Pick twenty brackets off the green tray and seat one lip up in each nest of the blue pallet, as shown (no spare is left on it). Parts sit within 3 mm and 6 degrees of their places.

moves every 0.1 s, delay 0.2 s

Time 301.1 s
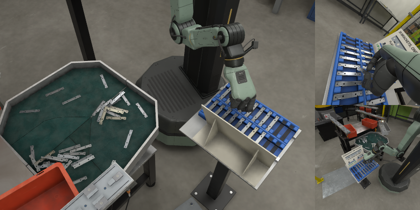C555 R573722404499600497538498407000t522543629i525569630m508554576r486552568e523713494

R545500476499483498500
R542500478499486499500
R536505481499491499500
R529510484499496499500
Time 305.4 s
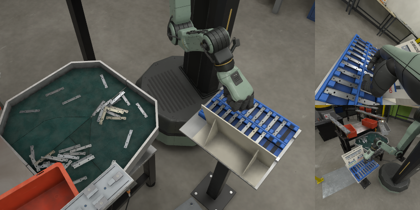C555 R562722409501600499562499422006t522538629i524574631m508552589r487548579e518714495

R449501518501501501500
R448501516501502501500
R447502513501502501500
R447502511500502501500
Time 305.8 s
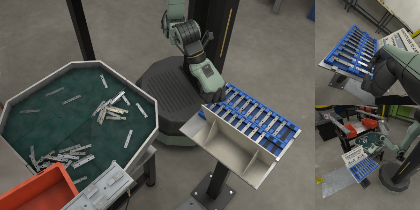C555 R539722417501600500560499420006t522538629i524574631m508552590r486548580e512716507

R447502510
R446502508501502501500
R446503506
R446503505501502502500
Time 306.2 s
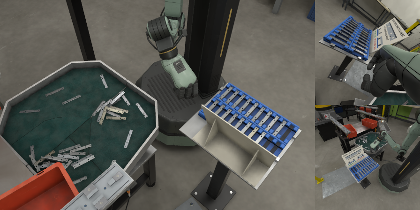C555 R513723422501600499558499418006t522538629i524574631m508552590r486548580e510716511

R445503505
R445502504501502501500
R446502504
R446503504501501501500
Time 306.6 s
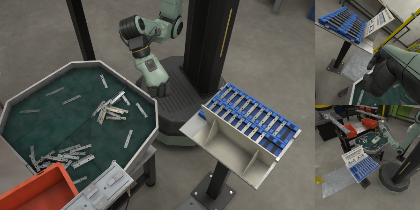C555 R492724423501600499556499417006t522538629i524574631m508552590r486548580e507716508

R446505504
R445506505500502501500
R445506505
R446507505
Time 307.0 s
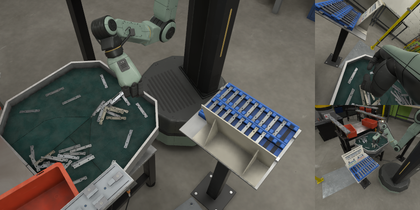C555 R468726425501600500555499416006t522538629i524574631m508552590r486548580e498714502

R446509504
R447510504
R447510504
R447511505
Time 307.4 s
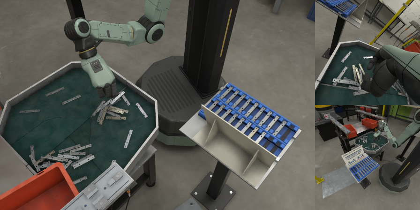C555 R444730427501600499554499416006t522538629i524574631m508552590r486548580e486711497

R447512505
R447512504
R449511504
R452510504
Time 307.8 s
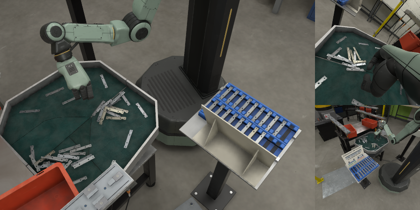C555 R418736429502600500554499416006t522538629i524574631m508552590r486548580e468703492

R458509504
R464508503
R470507503
R477505502
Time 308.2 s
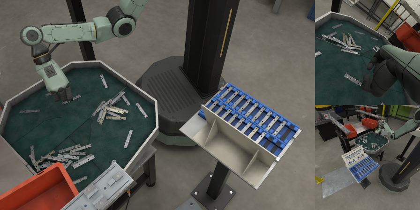C555 R401740430501600500554499416006t522538629i524574631m508552590r486548580e457697490

R487502501
hold
hold
hold
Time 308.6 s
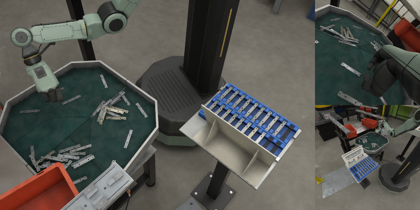C555 R392742431501600500554499416006t522538629i524574631m508552590r486548580e449691489

R509506503
R517513507499500500500
R521516508
R520516508499500499500
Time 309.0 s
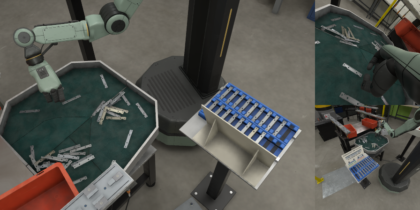C555 R395744432500600499554499416006t522538629i524574631m508552590r486548580e451692489

R516518506
R510518504499501499500
R505515502
R501510501
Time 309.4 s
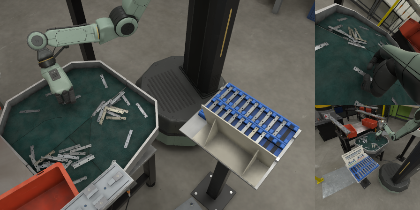C555 R403751435501600498553498415006t522538629i524574631m508552590r486548580e459699493

R500506501
hold
hold
Rt499501500i500498500
Rt500504500i501495500
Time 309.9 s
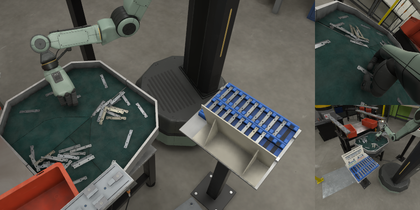C555 R404755435502600497553497415005t523539629i524574631m508552590r486548580e461700494

hold
Rt500504500i500495500
Rt500503500i500496500
Ri500496500
Rt500499500i500499500
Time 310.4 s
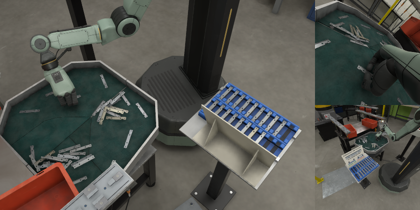C555 R403755435502600497553497415000t522542628i524569630m508552590r486548580e461700494

Rt500501498i500497498m500500498r500500498
Rt501504497i501496497m500500496r500500496
hold
R501501500t501505498i501495498m500500496r500500496
R501498500m500500496r500500497
